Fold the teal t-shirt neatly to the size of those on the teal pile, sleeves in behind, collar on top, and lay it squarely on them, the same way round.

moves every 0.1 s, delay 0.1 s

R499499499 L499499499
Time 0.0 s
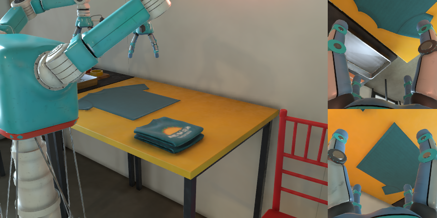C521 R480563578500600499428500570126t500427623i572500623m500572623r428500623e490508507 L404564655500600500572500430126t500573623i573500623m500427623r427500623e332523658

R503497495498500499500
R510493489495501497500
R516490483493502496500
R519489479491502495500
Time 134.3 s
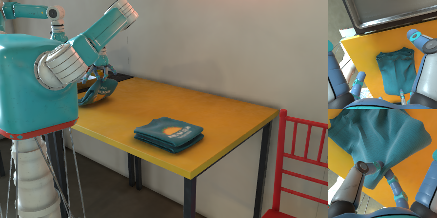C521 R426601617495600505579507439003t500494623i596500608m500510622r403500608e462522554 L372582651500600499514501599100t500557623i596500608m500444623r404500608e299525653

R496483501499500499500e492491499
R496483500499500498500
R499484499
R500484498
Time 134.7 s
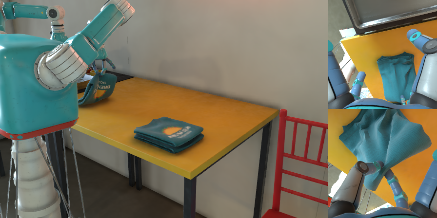C521 R425593617497600503579505438003t500494623i596500608m500510622r403500608e458518554 L372582651500600499514501599100t500557623i596500608m500444623r404500608e299525653

R502484497499500499500
R502484497
R502484497
R502484497
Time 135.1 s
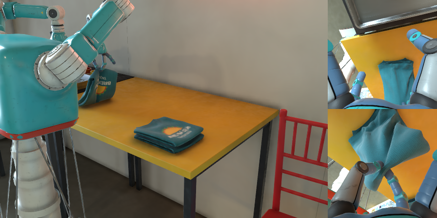C521 R425588616497600502579504439003t500494623i596500608m500510622r403500608e458516552 L372582651500600499514501599100t500557623i596500608m500444623r404500608e299525653

R501485496
R501485496499500499500
R501484497
R502484497
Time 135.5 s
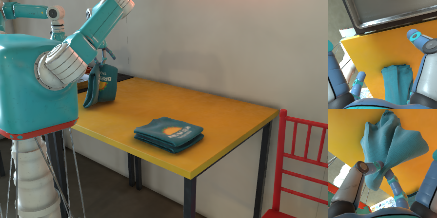C521 R426581615498600502579502438003t500494623i596500608m500510622r403500608e458512550 L372582651500600499514501599100t500557623i596500608m500444623r404500608e299525653

R502484497
R501485496499500499500
R501485497
R501484497
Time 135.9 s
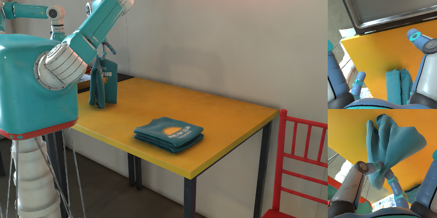C521 R427575614499600501579501438003t500494623i596500608m500510622r403500608e458510548 L372582651500600499514501599100t500557623i596500608m500444623r404500608e299525653

R502484497500500499500
R502484496
R501484497
R501485497499500500500
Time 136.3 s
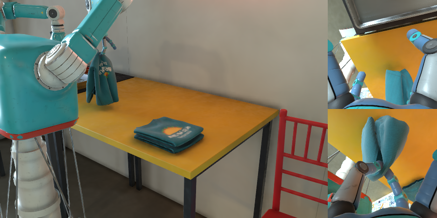C521 R428569613500600501579501438003t500494623i596500608m500510622r403500608e458507546 L372582651500600499514501599100t500557623i596500608m500444623r404500608e299525653

R500491498
R500496499
hold
hold
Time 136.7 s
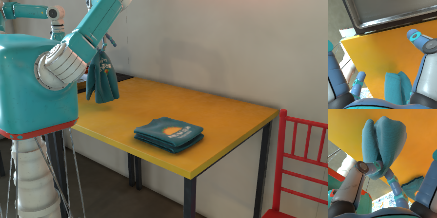C521 R428567612500600500579500438003t500494623i596500608m500510622r403500608e458506546 L372582651500600499514501599100t500557623i596500608m500444623r404500608e299525653

hold
hold
hold
hold
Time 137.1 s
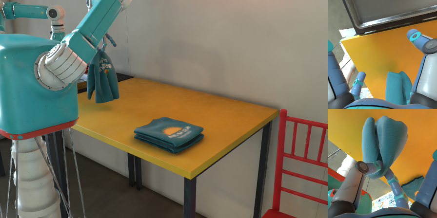C521 R428567612500600500579500438003t500494623i596500608m500510622r403500608e458506546 L372582651500600499514501599100t500557623i596500608m500444623r404500608e299525653

hold
hold
hold
hold
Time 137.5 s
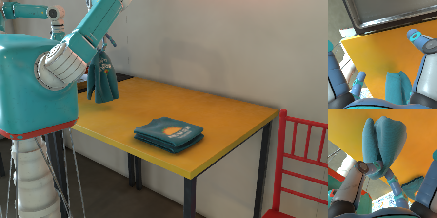C521 R428567612500600500579500438003t500494623i596500608m500510622r403500608e458506546 L372582651500600499514501599100t500557623i596500608m500444623r404500608e299525653

hold
hold
hold
hold
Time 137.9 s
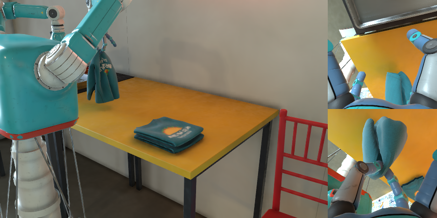C521 R428567612500600500579500438003t500494623i596500608m500510622r403500608e458506546 L372582651500600499514501599100t500557623i596500608m500444623r404500608e299525653

hold
hold
hold
hold
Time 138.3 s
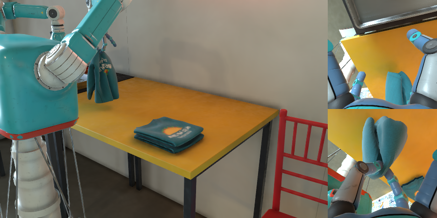C521 R428567612500600500579500438003t500494623i596500608m500510622r403500608e458506546 L372582651500600499514501599100t500557623i596500608m500444623r404500608e299525653

hold
hold
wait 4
R498496499500506499500
R496494498500512499500
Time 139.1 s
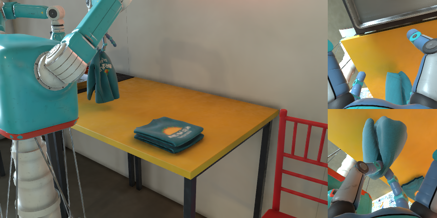C521 R428566612500600500577500436003t500494623i596500608m500510622r403500608e457506546 L372582651500600499514501599100t500557623i596500608m500444623r404500608e299525653

R495493498500514500500
R495493498500514500500e493492497
R496492499500515500500e492492497
R495492499500515500500
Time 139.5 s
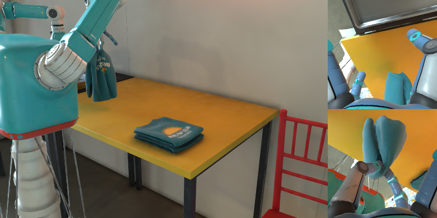C521 R427564612500600500564500423003t500494623i596500608m500510622r403500608e455504546 L372581651500600499514501599100t500557623i596500608m500444623r404500608e299525653

R495493498500515500500
R495493498500516500500
R495495498501517500500
R495497498501517500500
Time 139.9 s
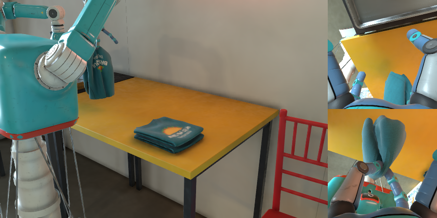C521 R424562612500600500541500409003t500494623i596500608m500510622r403500608e452501545 L372582651500600499514501599100t500557623i596500608m500444623r404500608e299525653

R495499498500517500500
R495499499500517500500
R494499499500518500500
R494499498500518500500
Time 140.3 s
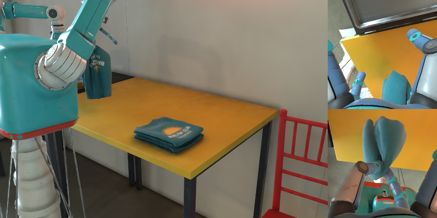C521 R422562612500600500516500401003t500494623i596500608m500510622r403500608e449499544 L372582651500600499514501599100t500557623i596500608m500444623r404500608e299525653

R494499498500518500500
R494498498500519500500
R494498498500519500500e490494497
R495499498500519500500e490494497
